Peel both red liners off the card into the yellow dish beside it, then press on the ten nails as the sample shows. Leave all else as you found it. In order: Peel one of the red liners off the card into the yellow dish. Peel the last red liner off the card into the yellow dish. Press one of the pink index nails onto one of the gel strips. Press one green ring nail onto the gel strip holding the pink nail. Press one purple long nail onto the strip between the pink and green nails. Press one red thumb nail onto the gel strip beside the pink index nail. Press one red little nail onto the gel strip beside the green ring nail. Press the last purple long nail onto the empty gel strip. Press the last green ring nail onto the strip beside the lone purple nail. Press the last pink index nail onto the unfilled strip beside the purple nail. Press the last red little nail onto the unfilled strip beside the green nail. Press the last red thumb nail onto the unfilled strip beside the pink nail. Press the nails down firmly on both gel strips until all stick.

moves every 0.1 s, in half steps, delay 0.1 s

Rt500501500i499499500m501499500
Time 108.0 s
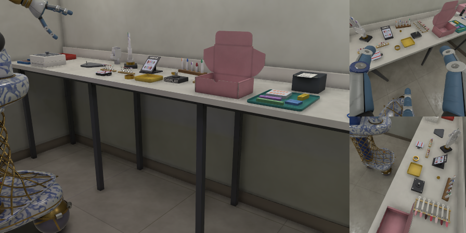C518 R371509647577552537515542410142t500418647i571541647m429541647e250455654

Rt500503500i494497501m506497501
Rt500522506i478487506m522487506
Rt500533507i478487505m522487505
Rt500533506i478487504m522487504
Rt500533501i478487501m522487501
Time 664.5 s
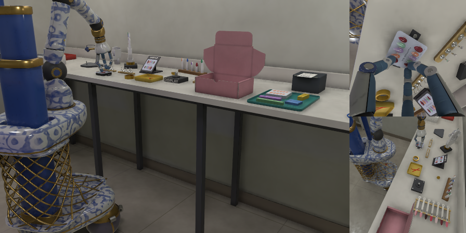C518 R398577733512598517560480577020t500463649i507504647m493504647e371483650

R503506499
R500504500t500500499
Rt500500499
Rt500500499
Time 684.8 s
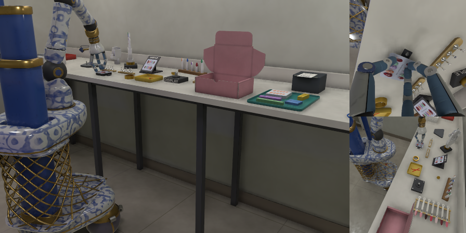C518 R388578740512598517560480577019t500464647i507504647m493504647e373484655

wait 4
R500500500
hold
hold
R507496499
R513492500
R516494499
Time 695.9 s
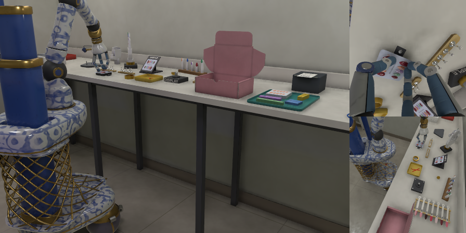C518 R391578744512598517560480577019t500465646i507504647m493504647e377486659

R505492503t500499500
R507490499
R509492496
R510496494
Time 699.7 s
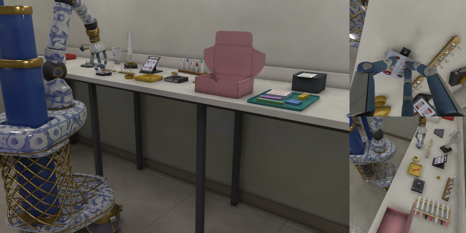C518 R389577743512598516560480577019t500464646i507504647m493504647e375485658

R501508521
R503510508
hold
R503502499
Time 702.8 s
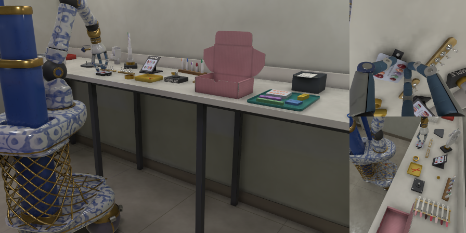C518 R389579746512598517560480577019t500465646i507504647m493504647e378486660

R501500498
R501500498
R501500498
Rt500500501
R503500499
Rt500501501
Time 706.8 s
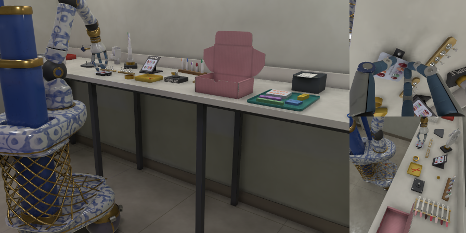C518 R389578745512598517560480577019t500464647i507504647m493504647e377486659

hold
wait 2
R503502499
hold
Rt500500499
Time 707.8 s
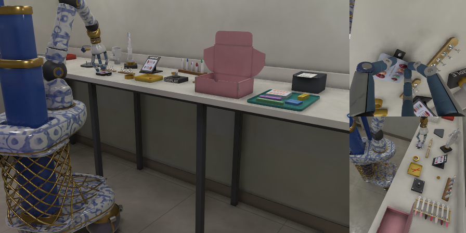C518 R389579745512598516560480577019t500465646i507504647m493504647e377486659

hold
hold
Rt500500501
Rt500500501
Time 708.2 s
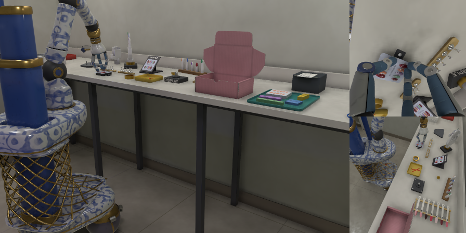C518 R389579745512598516560480577019t500465646i507504647m493504647e377486659

hold
R502500501
Rt500499500
Rt500499500
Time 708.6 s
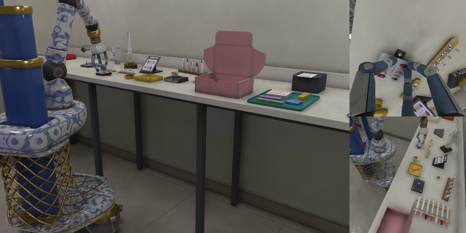C518 R389578745511598516560480577019t500465647i507504647m493504647e377486659

Rt500498499
R500500500
R499498502
R499494502
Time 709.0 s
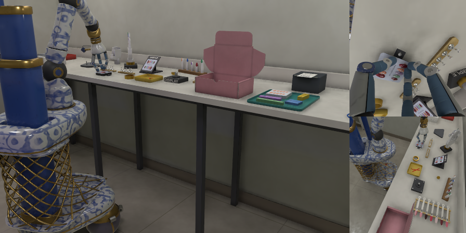C518 R390579745512598516560480577020t500464646i507504647m493504647e377486659

R501494503t500501500
R505494503t500501501
R509494505
R512496504
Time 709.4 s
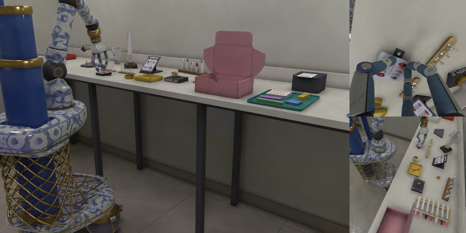C518 R390577745512598516560480577019t500464646i507504647m493504647e377486659

R512498502
R512500499
R510500498
hold
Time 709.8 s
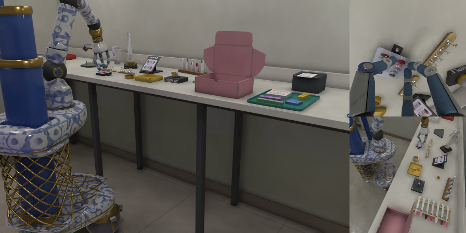C518 R392577746512598516560480577019t500464647i507504647m493504647e378486659

R503500499
hold
hold
R500500500
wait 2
R496498495
R491498491
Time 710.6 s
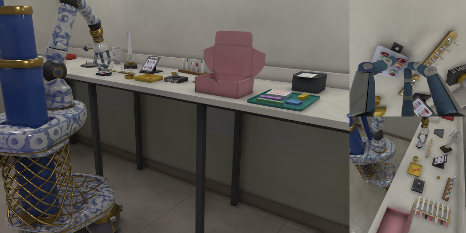C518 R393577745512598517560480577019t500464647i507504647m493504647e378486659

R488498485
R487500482
R489502486
R494506495
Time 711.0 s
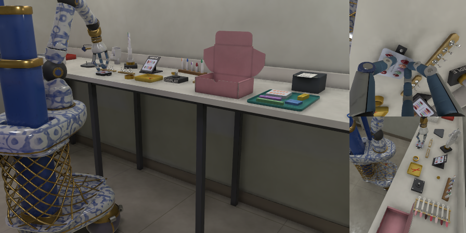C518 R390577742512598517560480577019t500464647i507504647m493504647e375485657

R498506499
R500504500
R500506500t500499500
hold
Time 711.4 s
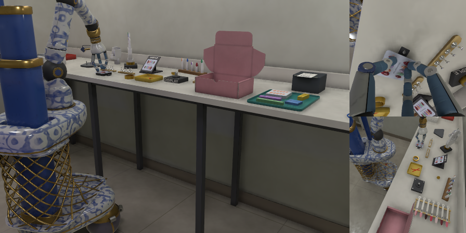C518 R390578742512598516560480577018t500465647i507504647m493504647e375485657

R502506501t500498500
hold
Rt500497500
Rt500497501
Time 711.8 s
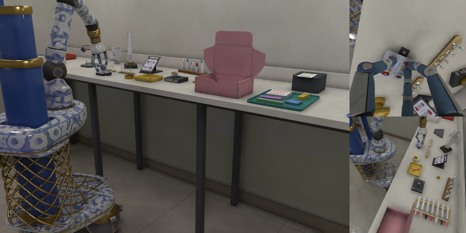C518 R390578742511598516560480577018t500465646i507504647m493504647e375485657

hold
Rt500498502
hold
Rt500498503
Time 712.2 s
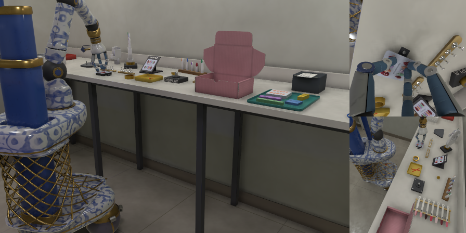C518 R390578742511598516560480577018t500465646i507504647m493504647e375485657

hold
hold
Rt500496501
Rt500495499
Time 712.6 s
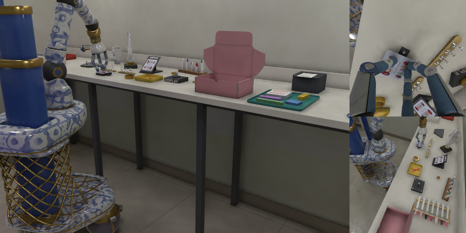C518 R390578742511598516560481577018t500466648i507504647m493504647e375485657

R502508501t500494498
R500508500t500494498
hold
R500506500t500496501
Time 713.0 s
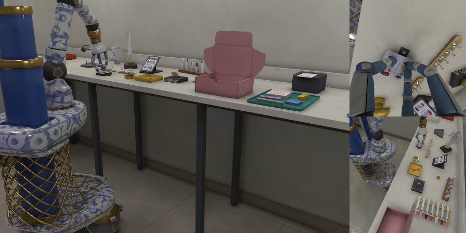C518 R390578742511598516560480577019t500464644i507504647m493504647e375485657

Rt500497503
Rt500499505
Rt500502504
Rt500502504
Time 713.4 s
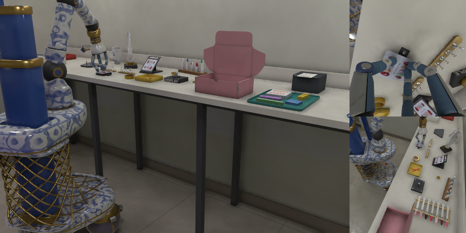C518 R390578742511598516560480577018t500465647i507504647m493504647e375485657

Rt500501502
Rt500498501
Rt500496499
R504504502t500493497
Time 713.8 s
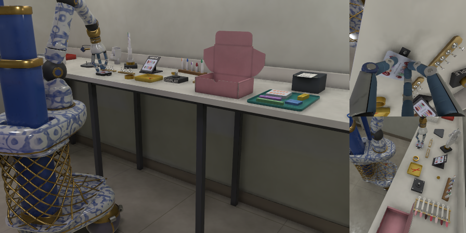C518 R390578742511598516560481578017t500467648i507504647m493504647e375485657

R502496501t500493497
R500492500t500493496
R500490500t500498499
Rt500503501
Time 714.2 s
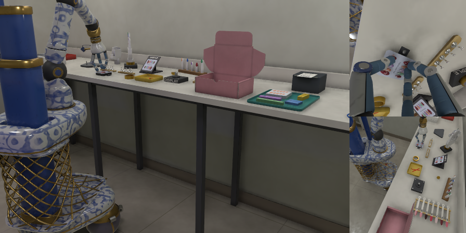C518 R390577742511598516560480577022t500460644i507504647m493504647e375485656

Rt500504503
Rt500504502
hold
hold
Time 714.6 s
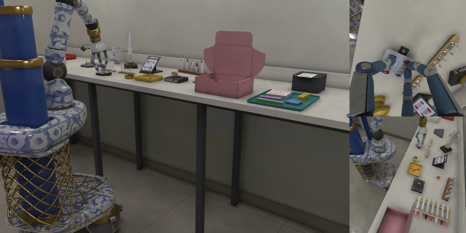C518 R390577742512598517560480577019t500464646i507504647m493504647e374485656

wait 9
R507500495
R512502490
R512506490
R507508495
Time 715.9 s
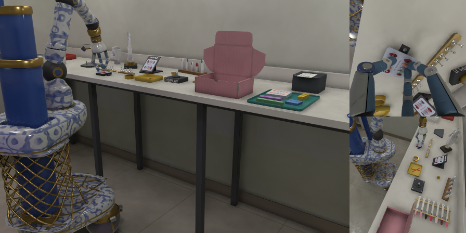C518 R392577741512598517560480577019t500464646i507504647m493504647e374484655

R504508497
hold
R502506501
R502506501
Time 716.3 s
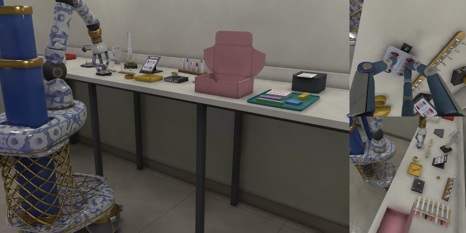C518 R392578740511598516560480577018t500465646i507504647m493504647e375484656

R502506501t500499501
Rt500499502
R502506501
Rt500498502
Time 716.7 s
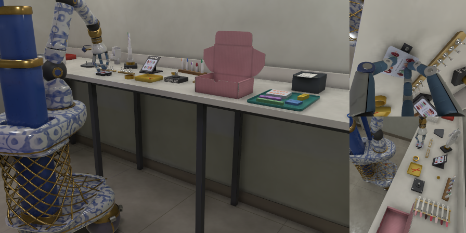C518 R392578740511598516560481577018t500466646i507504647m493504647e375484656

Rt500497502
Rt500496501
Rt500495501
Rt500494500
Rt500494500
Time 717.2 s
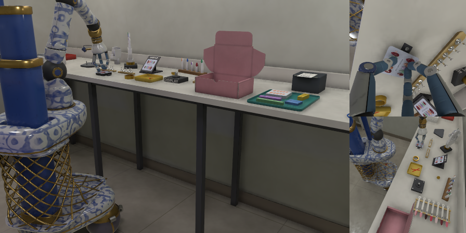C518 R392578740511598516560481577018t500465647i507504647m493504647e375485656

Rt500494499
Rt500494500
Rt500495501
Rt500496503
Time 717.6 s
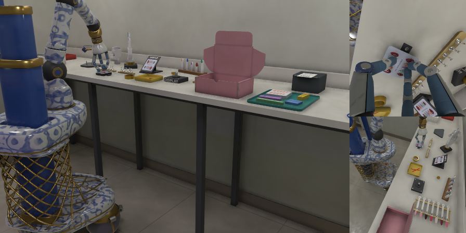C518 R392578740511598516560480577019t500464645i507504647m493504647e375485656

R500500500t500498504
R500494500t500500504
R502494501t500500504
R500494500t500500502
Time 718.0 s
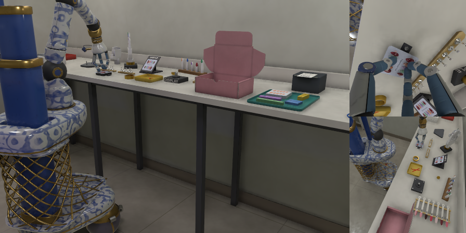C518 R392577740511598516560480577019t500464648i507504647m493504647e374484655

R500494500t500500499
Rt500500497
hold
hold
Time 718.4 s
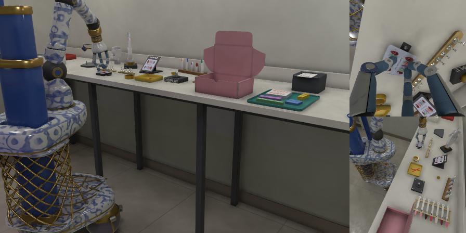C518 R392576740512598517560480577019t500465647i507504647m493504647e374484655

hold
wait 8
R508500493
R519500485
R526500480
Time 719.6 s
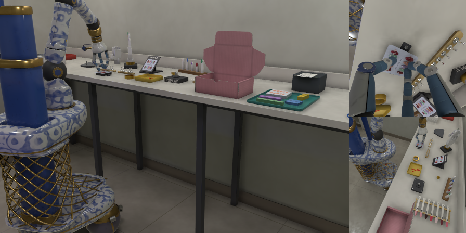C518 R393576739512598516560480577019t500464647i507504647m493504647e373484654

R526500480
R519506485
R508510493
R503508499
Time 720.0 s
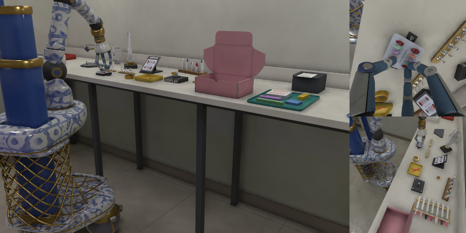C518 R398577736512598517560480577019t500464647i507504647m493504647e373483653

R500506500
hold
R500506500
Rt500498501
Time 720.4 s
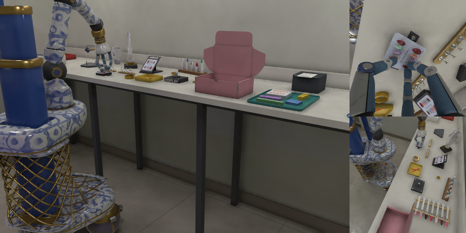C518 R398578736511598516560480577018t500466646i507504647m493504647e373484653

hold
R501506503t500497501
Rt500496501
Rt500495502
hold
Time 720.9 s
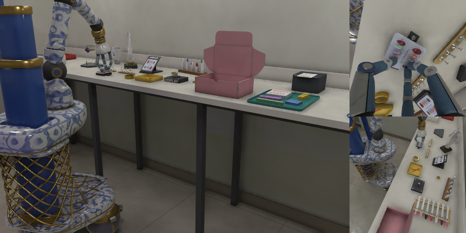C518 R398578736511598516560480577018t500465646i507504647m493504647e374484653

Rt500495502
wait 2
R500502500
R500498500
R500494500t500496501
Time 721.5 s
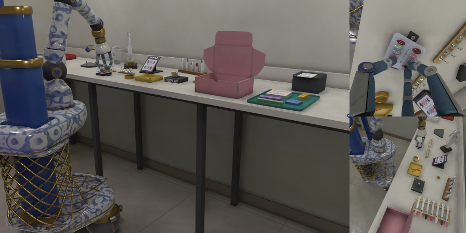C518 R398577736511598516560480577019t500464647i507504647m493504647e373484653

R500492500t500498500
Rt500501499
Rt500502499
Rt500502500
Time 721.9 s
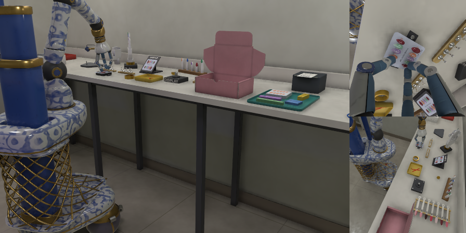C518 R398576736512598517560480577020t500463647i507504647m493504647e373483652

Rt500502500
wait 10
R510498507
R520498513
R532500521e536512517
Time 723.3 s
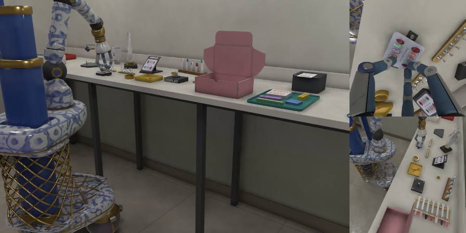C518 R399576737512598517560480577019t500464647i507504647m493504647e374484654

R538500526
R534504522
R520506513
R508504506
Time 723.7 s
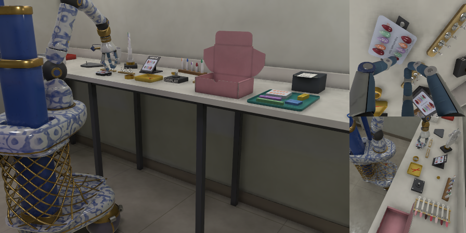C518 R406577741511598516560480577019t500464647i507504647m493504647e381486657

hold
R500500500
hold
hold
hold
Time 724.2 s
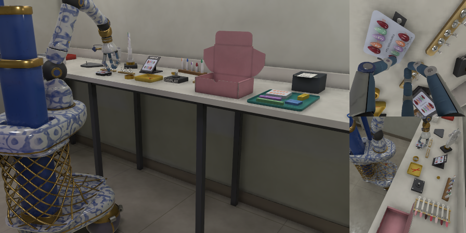C518 R407577742512598517560480577019t500464647i507504647m493504647e382487657

R500502500
R500504500
hold
R500504500
Rt500500499
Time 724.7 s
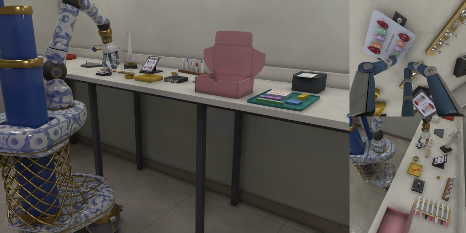C518 R407578742512598517560480577019t500465647i507504647m493504647e382487657

R502504501
R502506501
hold
R500506500t500500501
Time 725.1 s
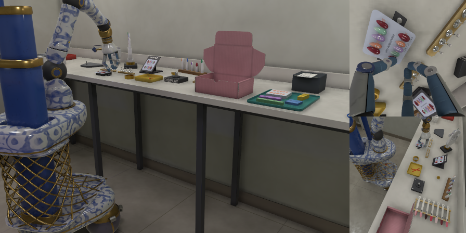C518 R407578742511598516560480577018t500465645i507504647m493504647e382487658

Rt500499502
Rt500499503
Rt500498503
Rt500497502
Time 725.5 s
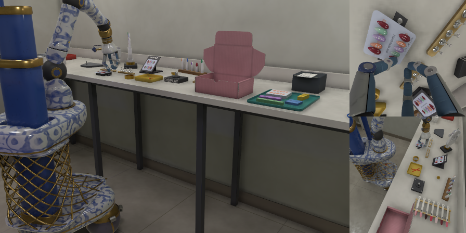C518 R406578742511598516560480577018t500466647i507504647m493504647e382487658

Rt500495501
Rt500494500
Rt500493499
Rt500493499
Rt500492500
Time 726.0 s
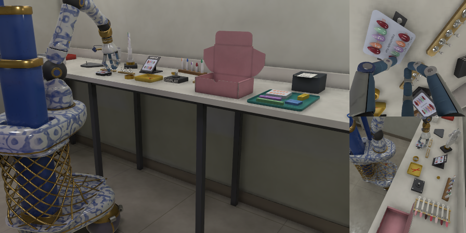C518 R407578742511598516560480577019t500465645i507504647m493504647e382487658

Rt500493501
Rt500495503
Rt500496504
R500500500t500498504
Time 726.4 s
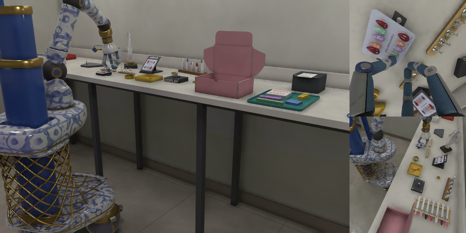C518 R407578742511598516560480577019t500465646i507504647m493504647e382487658

R500496500t500497504
R500494500
R500492500t500498501
Rt500499498
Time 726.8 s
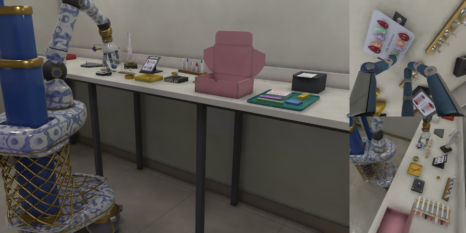C518 R407577742511598516560480577020t500463649i507504647m493504647e381487657

Rt500501497
hold
hold
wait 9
R493500505
